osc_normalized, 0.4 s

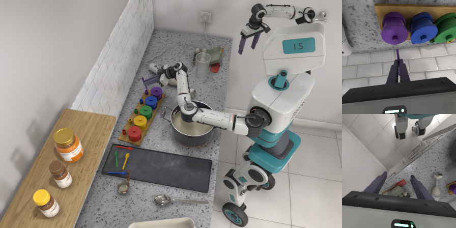R 372 -216 1194, 7 -2 -100, 32 95 0, 85. L 745 264 1036, 71 39 -58, -50 86 -3, 6. Base. Camera -235 1132 2320, 42 -47 -77, -75 -66 -1

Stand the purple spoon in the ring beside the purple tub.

[0.000, 0.000, 0.000, 0.000, 0.000, 0.000, -0.33, 0.030, -0.039, -0.020, 0.041, -0.002, -0.062, 1.00, 0.000, 0.000, 0.000]
